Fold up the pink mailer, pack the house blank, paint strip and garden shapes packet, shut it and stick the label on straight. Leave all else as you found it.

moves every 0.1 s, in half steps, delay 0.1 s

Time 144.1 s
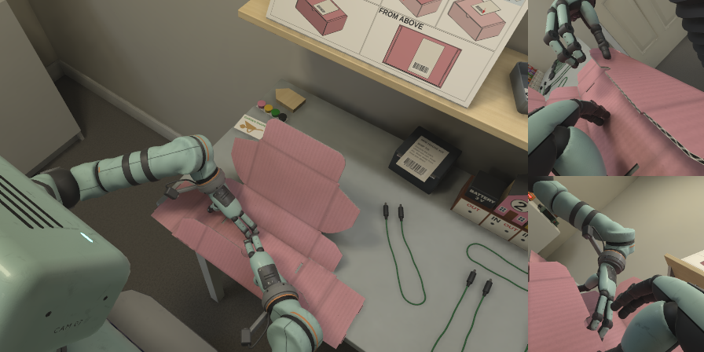C557 R493696326480580557474440575050t511510604i518573605m503573605e501700216 L479712354500600496418502558080t513522597i518400597m503398599e392680357

R470486452514500505500t497500500
R471498450514500505500t499498500e468480432 L499514496
R470510452510498503500t500497500 L499510496m502504503
R498516450507498502500t501496500 L499508496
R544520441t503496500e562456425
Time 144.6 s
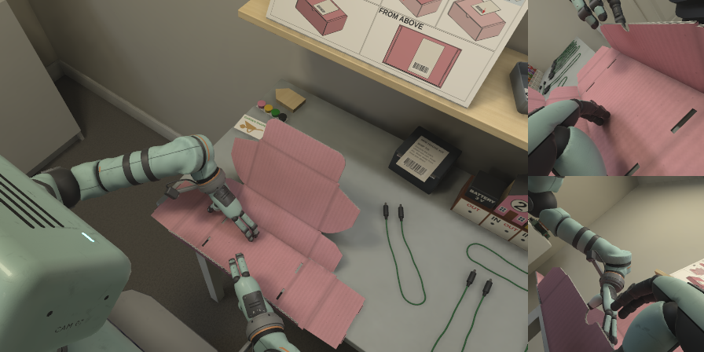C557 R486695314477573565476431569051t509510604i518573605m503573605e497694198 L479712354500600497418502558080t513522597i518400597m504398599e392680357

R558516450e566458442
R534506475t503498500e536478474
R508500494e510494493 Lm502504502
Lt499498501
L498510494
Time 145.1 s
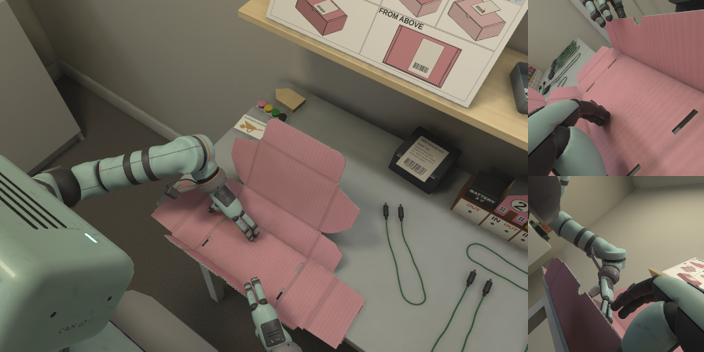C557 R494698306477572566476430568054t513506604i518573605m503573605e506689191 L479712354500600496419502558080t513521597i518400597m504399599e392680357

hold
Lt499499501
R502498499 Lm502504502
hold
hold
hold
